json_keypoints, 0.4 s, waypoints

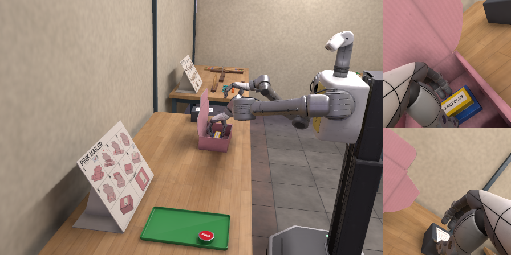R 593 -431 192, 53 0 -85, 85 0 53, 32, tips 15 27 134, 25 75 135, 7 75 136, -11 75 132. L 626 -201 37, 0 0 -100, -100 0 0, 44, tips 14 -20 134, 25 -81 136, 7 -81 136, -11 -81 131. Base. Camera 376 1650 784, 20 -91 -36, -97 -22 3
{"right": {"points": [528.9, -431.5, 293.8, 570.7, -431.1, 178.3, 614.7, -431.3, 205.9], "thumb": [14.6, 26.6, 134.0], "index": [24.7, 74.9, 135.4], "middle": [6.8, 74.5, 135.6], "ring": [-11.1, 75.1, 131.6]}, "left": {"points": [626.6, -200.9, 156.6, 594.2, -200.7, 36.7, 658.6, -200.5, 36.5], "thumb": [13.6, -20.4, 134.3], "index": [25.4, -81.1, 135.6], "middle": [6.6, -81.0, 135.6], "ring": [-11.4, -81.1, 131.3]}, "base": [0.0, 0.0, 0.000]}

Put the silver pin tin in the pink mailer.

{"right": {"points": [528.9, -431.2, 293.8, 570.8, -430.9, 178.5, 614.6, -431.1, 205.9], "thumb": [14.5, 26.9, 134.7], "index": [25.0, 75.2, 135.4], "middle": [6.8, 74.7, 135.6], "ring": [-11.1, 75.3, 131.7]}, "left": {"points": [626.3, -200.8, 176.1, 593.9, -200.6, 56.2, 658.2, -200.4, 56.1], "thumb": [13.5, -20.7, 134.3], "index": [24.4, -81.1, 135.6], "ring": [-11.4, -81.2, 131.2]}, "base": [0.0, -0.2, 0.000]}
